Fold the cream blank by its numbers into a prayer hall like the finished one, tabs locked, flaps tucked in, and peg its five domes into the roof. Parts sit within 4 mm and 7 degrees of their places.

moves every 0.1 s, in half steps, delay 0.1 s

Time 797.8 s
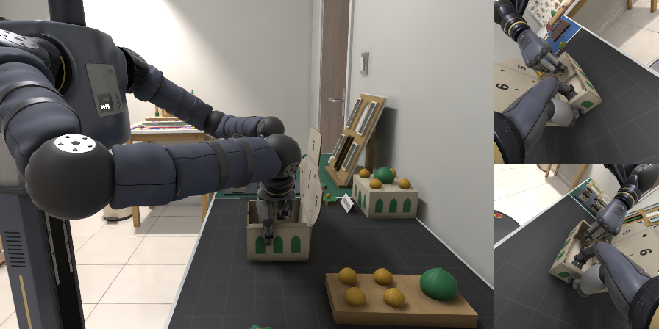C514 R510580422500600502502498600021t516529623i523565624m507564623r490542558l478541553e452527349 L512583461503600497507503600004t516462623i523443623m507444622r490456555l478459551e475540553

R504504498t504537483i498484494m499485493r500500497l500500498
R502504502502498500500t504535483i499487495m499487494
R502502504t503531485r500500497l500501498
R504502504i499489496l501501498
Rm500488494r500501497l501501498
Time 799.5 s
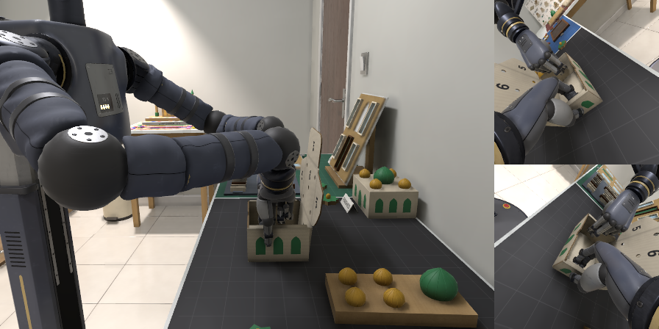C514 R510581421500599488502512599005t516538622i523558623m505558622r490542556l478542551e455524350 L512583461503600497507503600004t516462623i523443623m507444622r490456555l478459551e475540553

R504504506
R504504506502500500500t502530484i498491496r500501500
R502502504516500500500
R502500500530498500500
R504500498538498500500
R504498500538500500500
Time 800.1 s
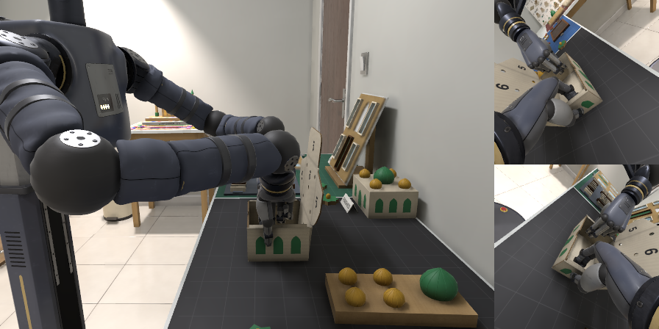C514 R510581420500600497502503600004t515538622i522558623m505558622r490543556l478542551e452526348 L512583461503600497507503600004t516462623i523443623m507444622r490456554l478459551e475540553

R504500502524500500500
Rt502528486i499489496m500487493
R504502508496500500500
R504502510488500502500
R504504510484500502500
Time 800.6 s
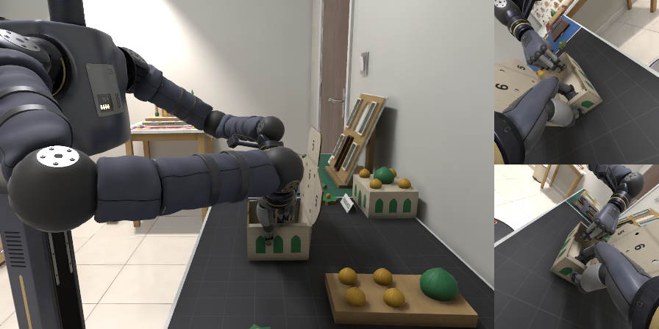C514 R510581420501599512502488599004t515540621i522559623m506559623r490543556l478542551e448529347 L512583461503600497507503600004t516462623i523443623m507444622r490456554l478459551e475540553

R504504510486500500500
R504502510492500500500
hold
hold
R504504508492498500500
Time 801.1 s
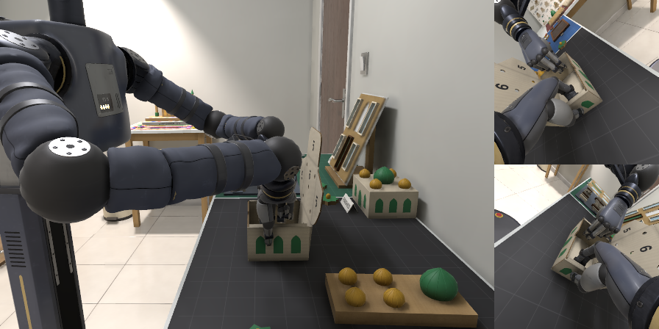C514 R510581420500600503502497600004t515539622i522558623m506558623r490543556l478542551e451527348 L512583461503600497507503600004t516462623i523443623m507444622r490456554l478459551e475540553

R504504510482498500500e520486510
R504504510478500500500e524482512
R504506510480500502500e522484512
R504506508488500502500
Rt502530484i499492497
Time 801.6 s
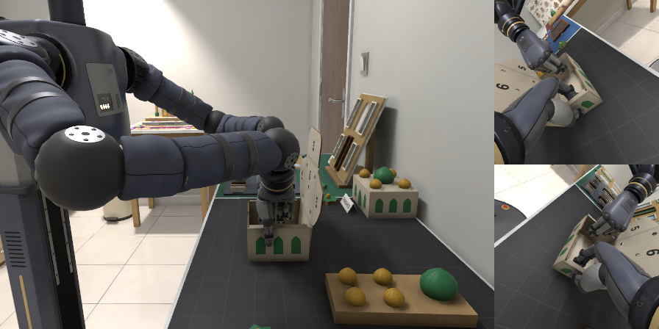C514 R510581421500599489502511599004t515538622i522557623m506557622r490543556l478542551e455524350 L512583461503600497507503600004t516462623i523443623m507444622r490456555l478459551e475540553

hold
R504502506502500500500
R502502504516498500500
R502500502530498500500
R502500500538500500500
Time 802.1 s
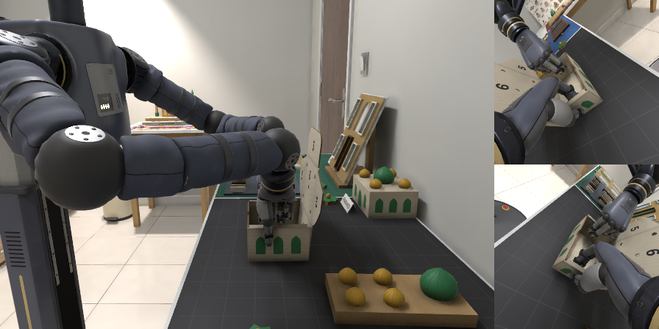C514 R510581420500600494501506600004t515538622i522557623m506557622r490543556l478542551e454524349 L512583461503600497507503600004t516462623i523443623m507444622r490456554l478459551e475540553

R502498500536500500500
R504500502524500500500
Rt502528485i499491496
R504502508496500500500
R504504510488500500500
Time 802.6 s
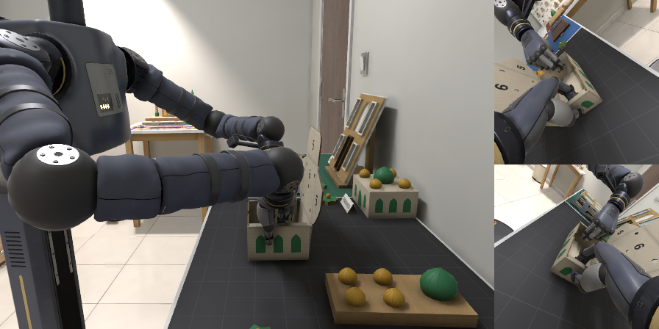C514 R510581420501599514502486599003t515540621i522558624m506558623r490543556l478542551e448529347 L512583461503600497507503600004t516462623i523443623m507444622r490457554l478459551e475540554

R504504510486498500500t502527486m499486492
R504504510486498502500
R504502510490500502500
R502502508
hold
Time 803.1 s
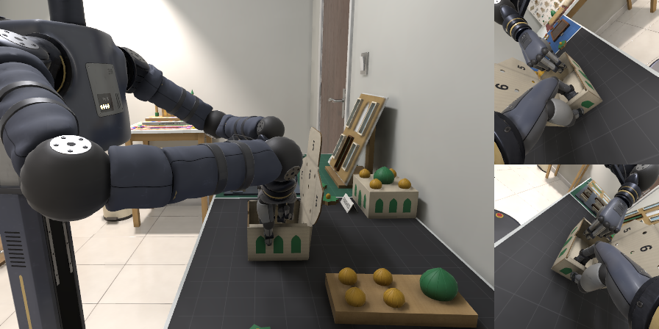C514 R510581420500600502502498600003t515539621i522558623m507558622r490543556l478542551e451527348 L512583461503600497507503600004t516462623i523443623m507444622r490457554l478459551e475540553

hold
R504504508492500500500
R504504510484500500500
R504504512480498500500
R504506510480498502500
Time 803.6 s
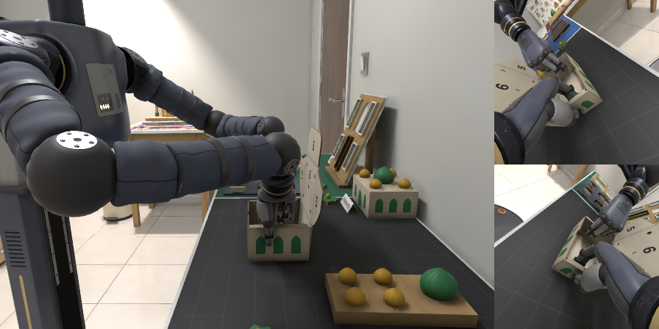C514 R510581420500600497502503600003t515539621i522558623m507557622r490543556l478542551e452526349 L512583461503600497507503600004t516462623i523443623m507444622r490456554l478459551e475540553

R504504510486500502500
Rt502529485i499493498m499488494
hold
R502504506504500500500
R502502504516498500500
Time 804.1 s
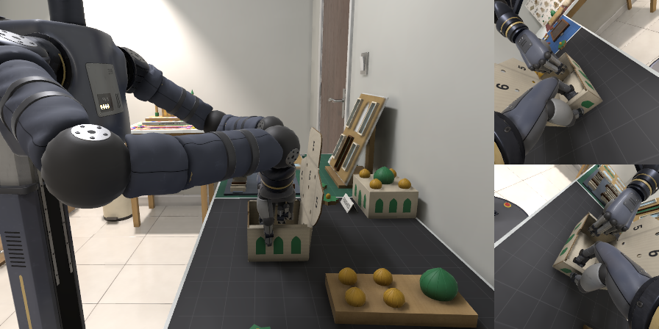C514 R510581421500599487502513599003t515538622i522557623m508557622r490543556l478542551e455524350 L512583461503600497507503600004t516462623i523443623m507444622r490456554l478459551e475540553

R502500502530498500500e474512484
R502498500538500500500
R502498500536500500500
R502500502524500500500
hold
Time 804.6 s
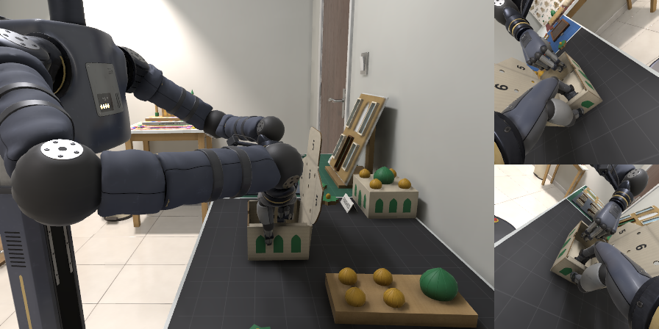C514 R510581420501599512502488599003t515540621i522558624m508558623r490543556l478542551e449528347 L512583461503600497507503600004t516462623i523443623m507444622r490457554l478459551e475540553

R502504508496498500500m497487491
R502504508488498502500
R504504510484500502500
R504504510486500500500
R504502508492500500500
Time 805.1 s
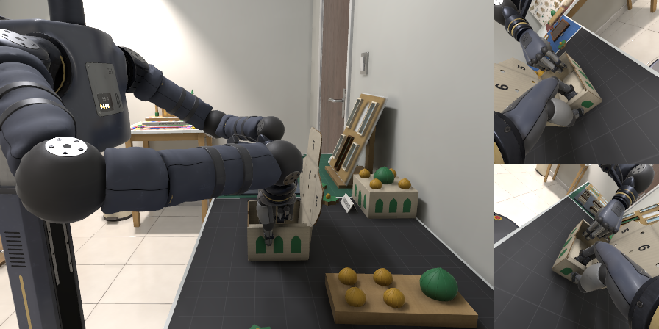C514 R510581420500600505502495600003t514540621i522558624m505558622r490543556l478542551e450527347 L512583461503600497507503600004t516462623i523443623m507444622r490456554l478459551e475540553

R504502508
hold
hold
R504496506t501515494i500496498m500493496
R504490508t500499500i500499500m500499500
R504488506t500499500i500501500m500501500
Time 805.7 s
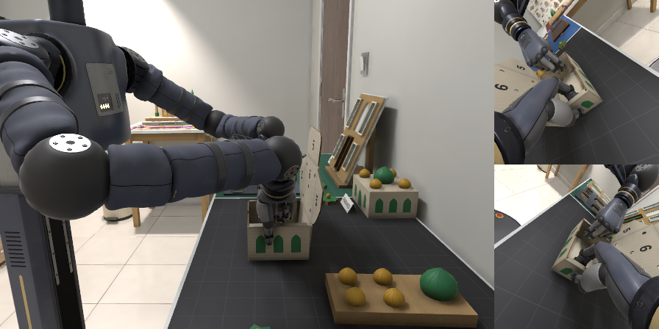C514 R510580421500600503502497600004t514539622i522558624m505558622r490543556l478542551e451526348 L512583461503600497507503600003t516462623i523443623m507444622r490457554l478459551e475540553

R504488504t500498500i500503500m500503500
R504498504t500499499i500504500m500504500
R506508506500498500500t500494500i500506500m500506500r500499502l500499501
R506516508t501492501i501508501m501508502r500500504l501497503
R506516508t501496502i501506502m502502503r500498510l501498509
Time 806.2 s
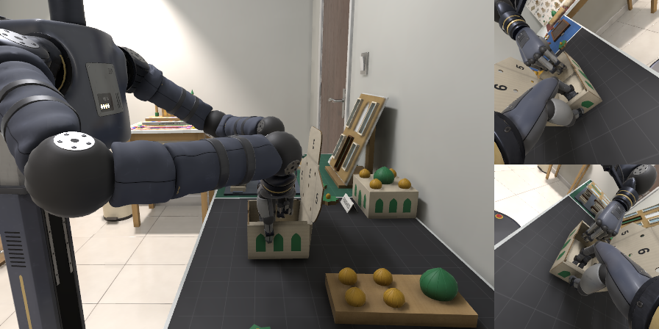C514 R510579422500600503501497600020t514529623i523565624m505565623r490542557l478541551e452526348 L512583461502600497507503600004t516462623i523443623m507444622r490456554l478459551e475540554

R504512502t501498501i501504501
Rm500501500l500500505
R502504494t501516496i499493498m499496498r500499500l500501500
R502504494t503531489i498485496m499489495r500500497l500500497
R504504494t505539483i498481494m499483492
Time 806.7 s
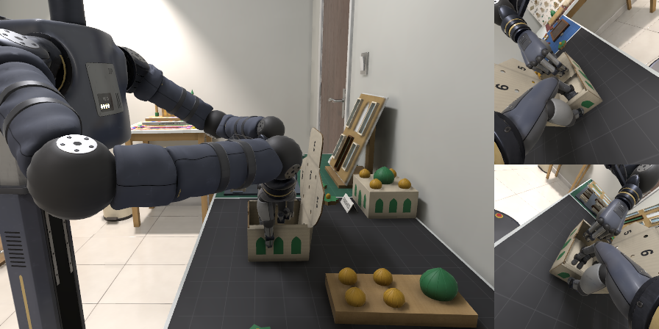C514 R510581422500600503501497600021t515530623i523566625m506566624r490540565l479540559e452527349 L512583461503600497507503600004t516462623i523443623m507444622r490456555l478459551e475540553

R504502496t505533485r500500497l501500497
Rt504531485i499490497m500490497r500500497
Rt504530485i499490497m500490497r500500497l501501498
Rt504531485i499489496m500489496l500500498
Rt504530485r500501497l500500498
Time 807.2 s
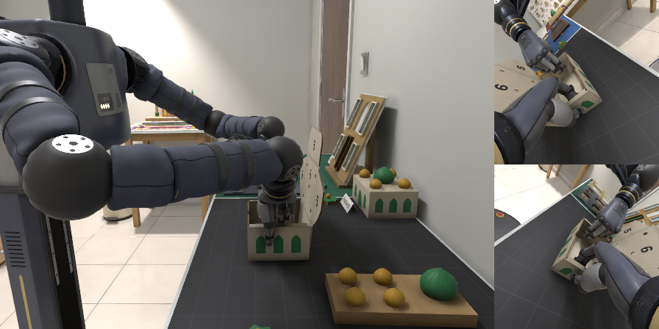C514 R510581421500600502501498600004t515538622i523557623m505557622r490541560l479540555e451527348 L512583461503600497507503600004t516462623i523443623m507444622r490456555l478459551e475540553

Rl500500498
Rr500501497l500501498
hold
hold
R502504508492500500500r500501499l500501499
R502504510482500500500
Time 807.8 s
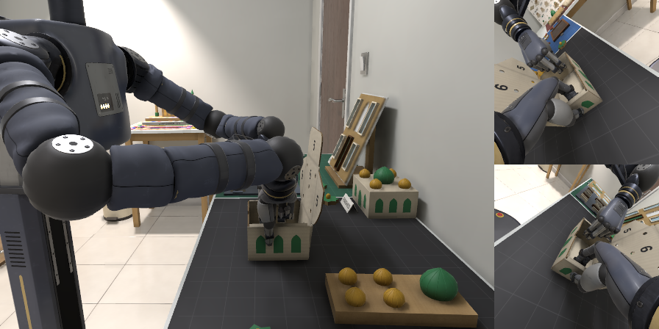C514 R510581421500600502501498600003t515539622i523557623m506557622r490542557l478541552e451527348 L512583461503600497507503600004t516462623i523443623m507444622r490456555l478459551e475540553

R502504512478500502500
R502506512480500502500e526484514
hold
R502504508496498500500
hold
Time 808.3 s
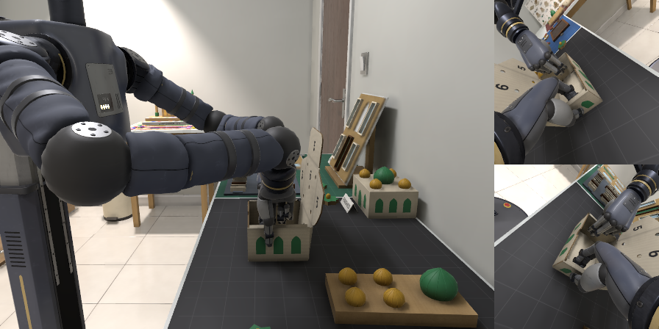C514 R510581421500599487502513599003t515538622i523556623m506556622r490543556l478542551e456523350 L512583461503600497507503600004t516462623i523443623m507444622r490456555l478459551e475540553

R502502506502500500500
R502500504516500502500
R502500502530498502500
R502500500538500500500t503531483m500491496
R502498500536500500500
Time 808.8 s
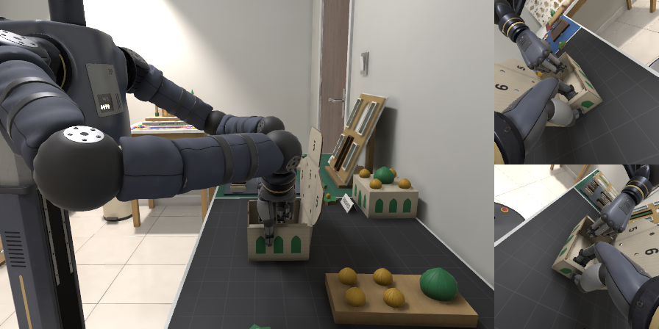C514 R510581421500600497501503600003t515538622i523556623m506556622r490543556l478542551e453525349 L512583461503600497507503600004t516462623i523443623m507444622r490456555l478459551e475540553

R502500502524500500500
Rt503529485
R502502508496500502500
R502502510488500502500
R502504510486498500500
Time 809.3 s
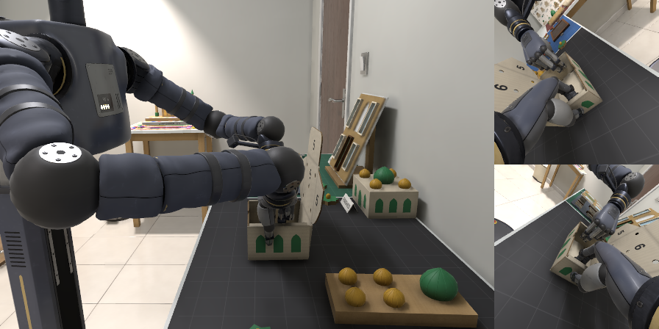C514 R510581420500599512501488599003t515539621i523557623m506558623r490543556l478542551e449528347 L512583461503600497507503600004t516462623i523443623m507444622r490456554l478459551e475540553

R502504510486498500500
R502504510490500502500
hold
hold
R504504508492498500500
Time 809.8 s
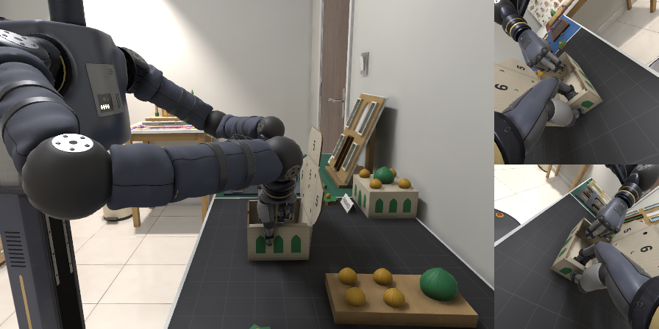C514 R510581421500600502501498600003t515539622i523557623m506557623r490543556l478542551e451526348 L512583461503600497507503600004t516462623i523443623m507444622r490456554l478459551e475540553

R504504510484498500500
R502504512480500500500
R502504512480500502500
R504504510486500502500
hold
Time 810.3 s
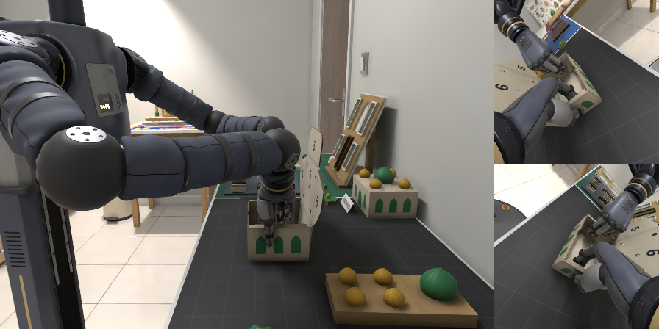C514 R510581421500599489501511599003t515538622i523556623m506556622r490543556l478542551e455524350 L512583461503600497507503600004t516462623i523443623m507444622r490456555l478459551e475540553

hold
R502502506504498500500e500496498
R502502504516498500500
R502500502530500500500
R502500500538500500500t503531483
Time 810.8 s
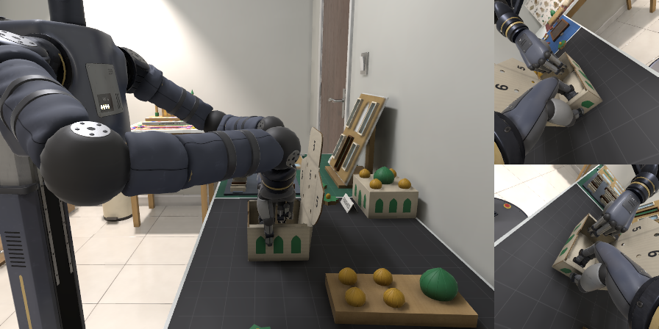C514 R510581421500600491501509600003t515538622i523556623m506556622r490543556l478542551e455524350 L512583461503600497507503600004t516462623i523443623m507444622r490456555l478459551e475540553

R502498500538500500500
R504500502524500500500
hold
R502502508496498502500t503529485m499489494
R502502510488498502500
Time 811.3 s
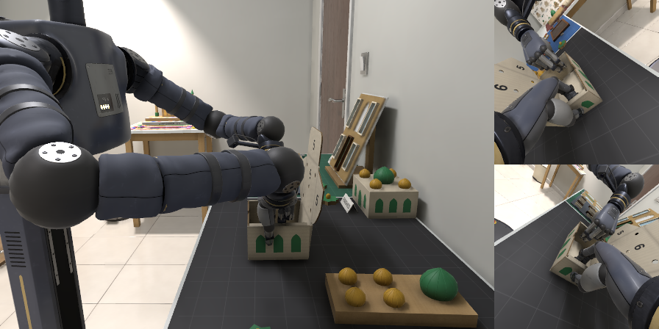C514 R510581420501599514501486599003t515539621i523557623m507558623r490543556l478542551e448528347 L512583461503600497507503600004t516462623i523443623m507444622r490456554l478459551e475540554

R502504510484500502500
R502504510486500500500
R502504510492500500500
hold
hold
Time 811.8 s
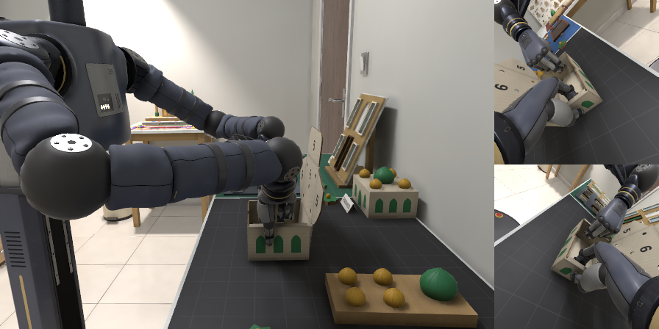C514 R510581421501600503501497600003t515539622i523557623m506557622r490543556l478542551e451526348 L512583461503600497507503600004t516462623i523443623m507444622r490456554l478459551e475540553

R504502508490498502500
R504504510482498502500
R504504510480500500500
R502506510480500500500
hold
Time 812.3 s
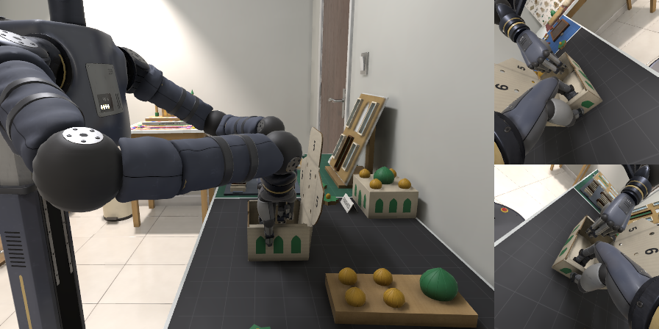C514 R510581421500600493501507600003t515538622i523557623m506557622r490543556l478542551e454524349 L512583461503600497507503600004t516462623i523443623m507444622r490456555l478459551e475540553

hold
R504502506t504531483i498491497m499491496
hold
R502500504514500500500e490502492
R502500502530500500500
R502500500538498500500
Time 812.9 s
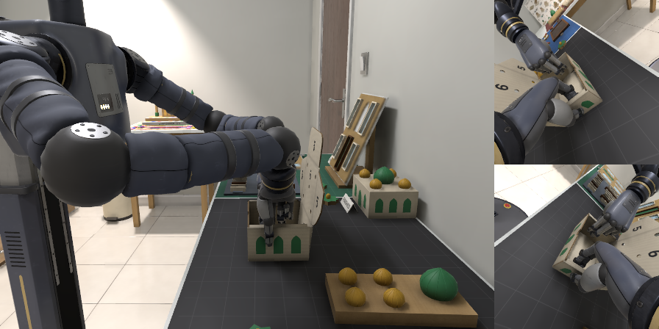C514 R510581421500600491501509600003t515538622i522556623m506556622r490543556l478542551e455524350 L512583461503600497507503600004t516462623i523443623m507444622r490456555l478459551e475540553

R504498500538498500500
R504500502524500500500
hold
R504502508496500502500t504529485i499489495m499489494
R504502510488500502500
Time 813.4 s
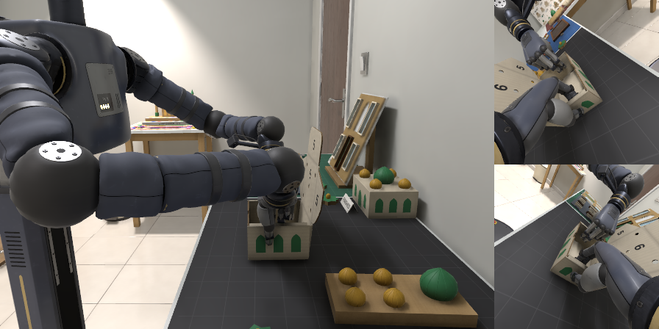C514 R510581420501599514501486599003t515539621i522557624m506558623r490543556l478542551e449528347 L512583461503600497507503600004t516462623i523443623m507444622r490456554l478459551e475540554

R504504510484500500500
R502504510486500500500
R504502508490498500500
R504502508
hold
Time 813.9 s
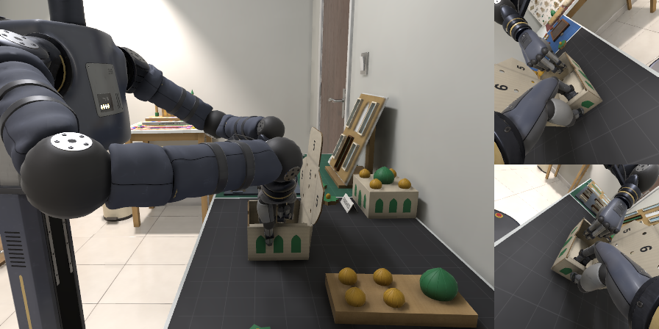C514 R510581421500600503501497600003t515539622i523557623m505557623r490543556l478542551e451526348 L512583461503600497507503600004t516462623i523443623m507444622r490456554l478459551e475540553

Ri498490496m500490496
R504504506t503527486i499492496m500492496
R504508506t502521491i499495498m500495498
R504514506t501517493i500497499m500497499
R502516506t500514495i500499500m500498500
R502520506t500513495m500499500
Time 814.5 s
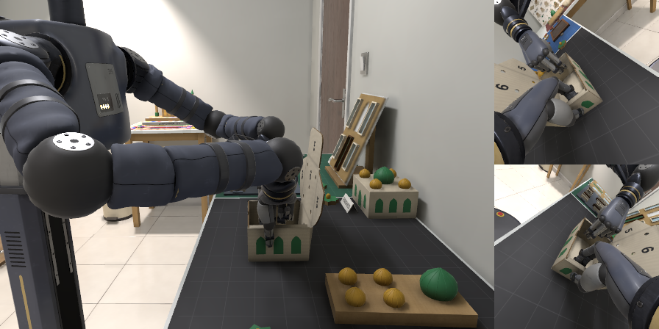C514 R510582421501600502501498600004t515538622i523557623m505557623r490543556l478542551e452526348 L512583461503600497507503600004t516462623i523443623m507444622r490456555l478459551e475540553

R504524506500500502500t500511496i500501500m501500500
R504526508t500510497
R502530506t502509497i499499500
R502534504i499499500
R502538502t502510497
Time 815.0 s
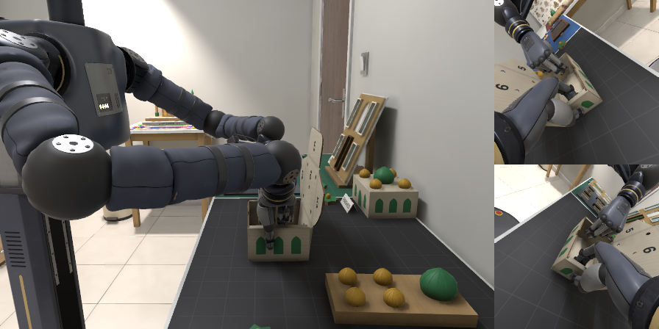C514 R510583421502600502501498600007t514536623i523558623m506558623r490543554l478542551e451527348 L512583461503600497507503600004t516462623i523443623m507444622r490456555l478459551e475540553

R502542502
hold
Ri500501500m500501500
Rt501512497
hold
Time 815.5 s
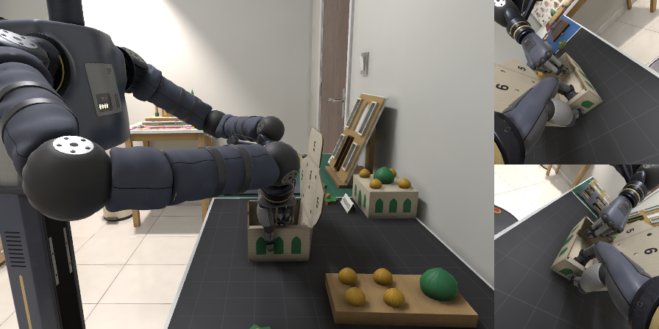C514 R511583422504600502500498600009t515533623i522558623m506558623r490543553l478542551e451527349 L512583461503600497507503600004t516462623i522443623m507444622r490456555l478459551e475540553

hold
R508506500500500502500 L508506500500500502500
hold
Rt501513496i500498500m500498500r499500502 L506506498
R500508502
hold
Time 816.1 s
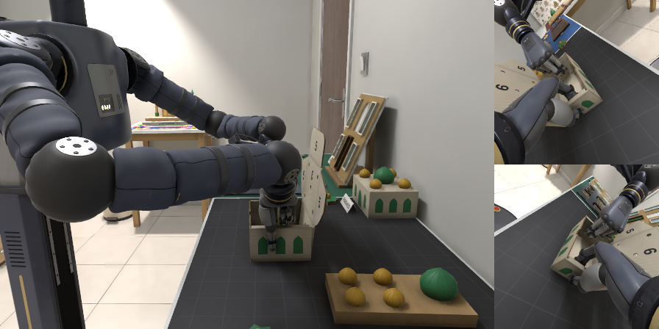C514 R512583421505600502500498600009t516534624i522559624m506559623r490543554l478542551e451527348 L513583461503600497507502600004t516462623i523443623m507444623r490456555l478459551e475540553

R500508502
hold
L496516500500500504500
L492532500500498506500
L492536500500498508500
hold
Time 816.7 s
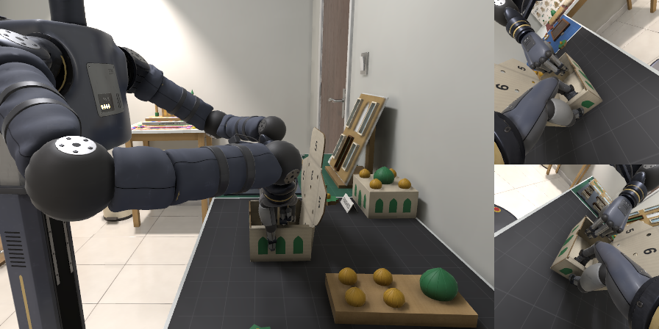C514 R511583421504600502500498600008t515534624i522557624m506557623r490543555l478542551e451527348 L512583461502600497507503600004t516462623i523443623m507444622r490456555l478459551e475540553

hold
R494528504502500508500
R490542504502502512500
R488544502
L492536500
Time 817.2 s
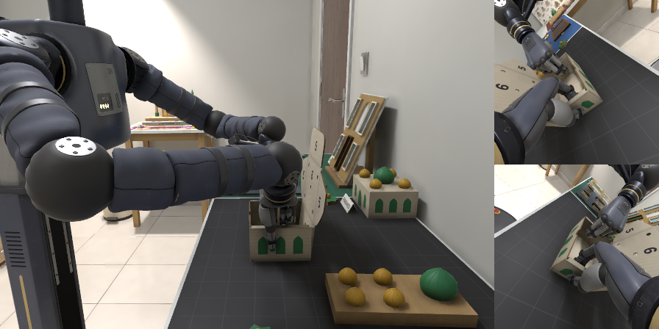C514 R511583422503600503501497600009t515533624i522557624m506557623r490543553l478542551e452528349 L512583461502600497506503600004t516462623i522443623m507444622r490456555l478459551e475540553

R490544500
hold
R492542498502500510500
hold
hold
R506504498500500502500 L506504498500500502500
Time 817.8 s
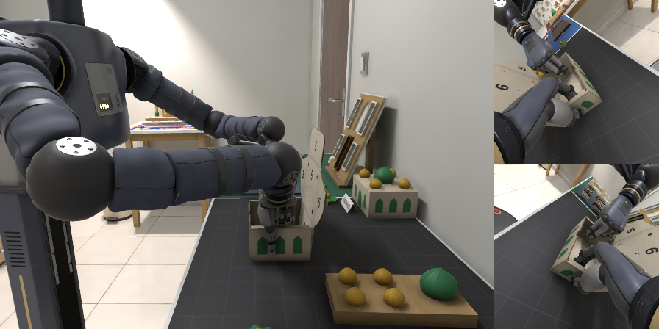C514 R511584422503600502501498600010t514532624i522557624m506557623r490543553l478542551e452528349 L512583461502600497507503600004t516462623i522443623m507444622r490456555l478459551e475540553

hold
hold
hold
Rr500500501
R500508502502500502500 L498510498
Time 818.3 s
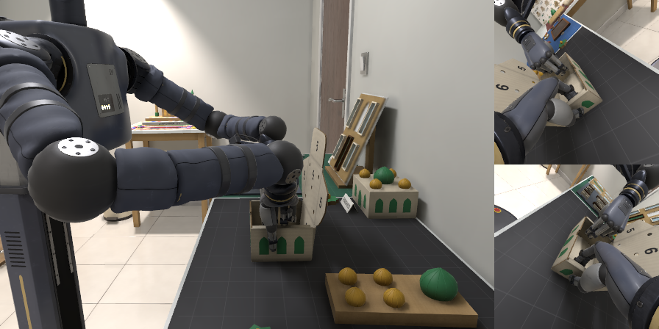C514 R512583421503600502501498600009t514533624i522557624m506557623r490543555l478542551e452527349 L513583461503600497507503600004t516462623i523443623m507444623r490456555l478459551e475540553

L492524500500500504500
Rt502514496 L488534500500500506500
L488536502500500508500
L488536502
hold
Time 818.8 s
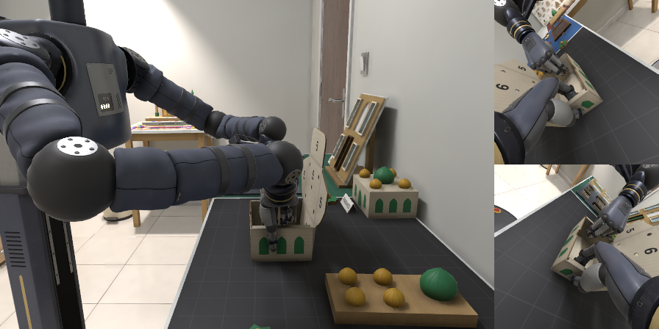C514 R512583421503600502501498600008t514533624i522557624m506557623r490544555l478542551e452527349 L513583461502600496507504600004t516462623i522443623m507444622r490456555l478459551e475540553

hold
R494526504502500506500
R488542506504502510500
R486544504
hold
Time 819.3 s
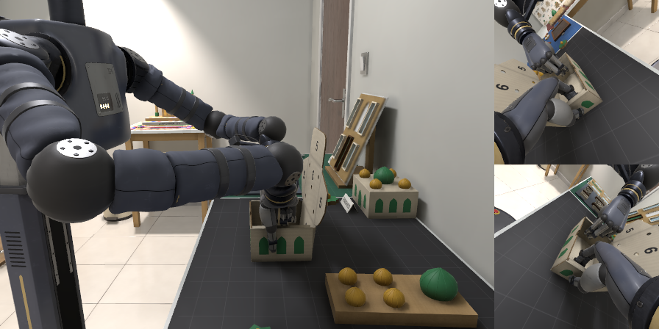C514 R512584422503600503502497600010t514531624i522557624m506557623r490543554l478542551e452528349 L513583461502600497507503600004t516462623i522443623m507444622r490456555l478459551e475540553

hold
hold
hold
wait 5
R490548500
R490554500
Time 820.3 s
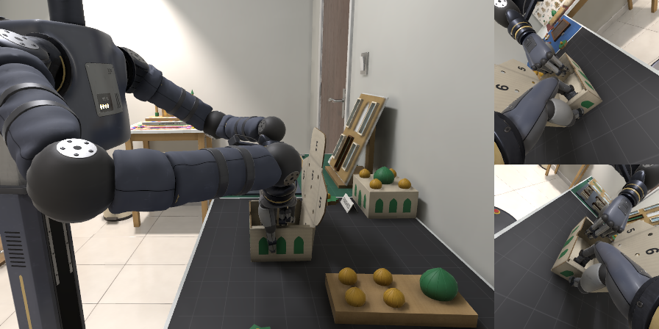C514 R511584422503600503501497600011t513530624i522557624m506557623r490543554l478542551e452528349 L512583461503600496507503600004t515462623i522443623m507444622r490456555l478459551e475540553

R490554498
R508504498500500502500 L508504498500500502500
hold
hold
hold
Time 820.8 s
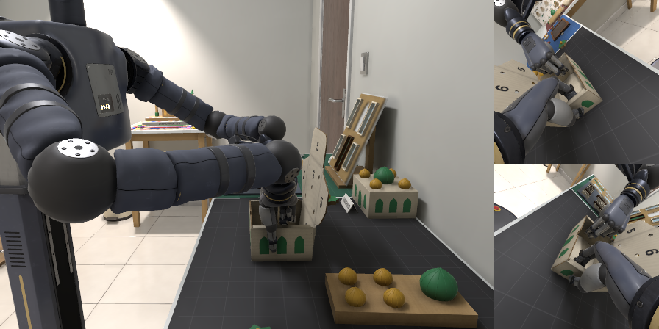C514 R512583422505600501501499600010t514532624i522557624m506557623r490544554l478542551e452528349 L513583461503600497507502600004t516462623i523443623m507444623r490456555l478459551e475540553

hold
L492520500500500504500
R498508502 L486534500500500506500
L486536502
L486536502502500508500
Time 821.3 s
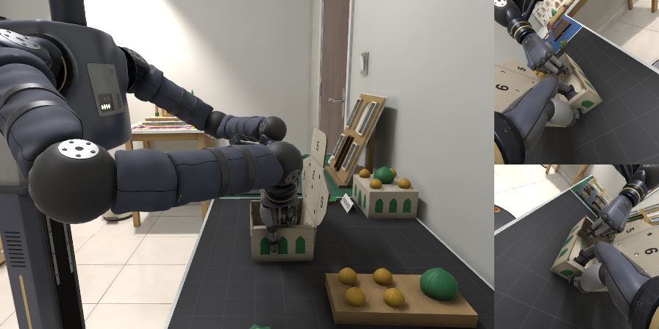C514 R512584422504600502501498600010t514531625i522557624m506557623r490544555l478542551e452528349 L513583461502600496507504600004t516462623i523443623m507444623r490456555l478459551e475540553

hold
hold
R490532502504500508500
R482552502504500512500
R480554500
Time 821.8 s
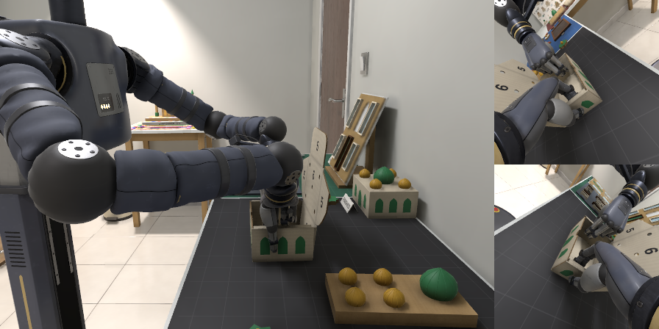C514 R512584422504600503501497600011t514530625i522557624m506557623r490544554l478542551e452528349 L513583461502600497507503600004t516462623i523443623m507444622r490456555l478459551e475540553

hold
hold
R494550494
hold
hold
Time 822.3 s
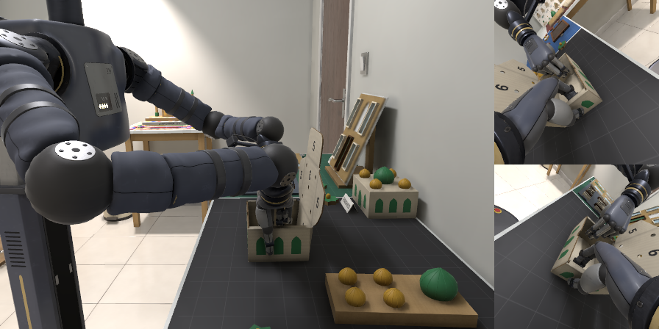C514 R510585423504600502500498600015t514526625i522557624m506557623r490543553l478542551e451529350 L511583461502600497507503600004t516462623i522443623m507444622r490456555l478459551e475541553

R510506498500500502500 L510506498500500502500
hold
hold
hold
hold
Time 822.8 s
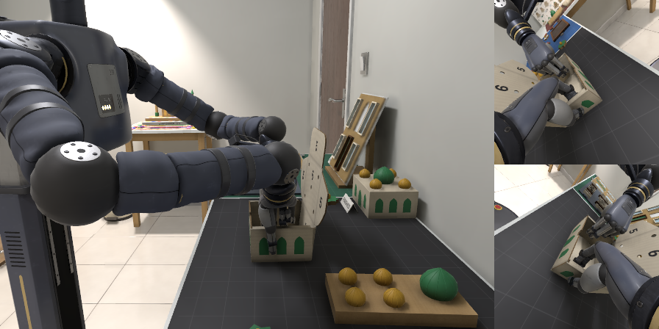C514 R511584422505600500500500600013t514529625i522557624m506557623r490543554l478542551e452529349 L512583461502600497507503600004t516462623i523443623m507444623r490456555l478459551e475540553

L494522500500498504500
L492534502500498508500
L490536504
hold
L492538504
